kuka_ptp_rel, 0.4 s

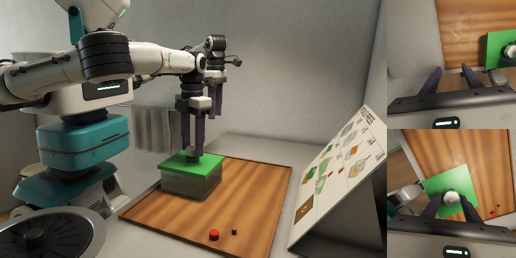R joints 102 4 -94 89 -78 87 -151, 400 57 128, 0 0 -100, 83 -56 0, 60. L joints 118 62 -101 112 -73 98 -132, 399 292 194, 0 0 -100, -4 -100 0, 64. Torso joints 306. Base. Camera 672 -619 390, -36 90 -26, 93 37 0

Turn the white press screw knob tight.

R: PTP_REL {A1 -0.01, A2 0.04, A3 -0.02, A4 0.05, A5 -0.03, A6 -0.03, A7 -0.24}
R: GRIP(20.4)
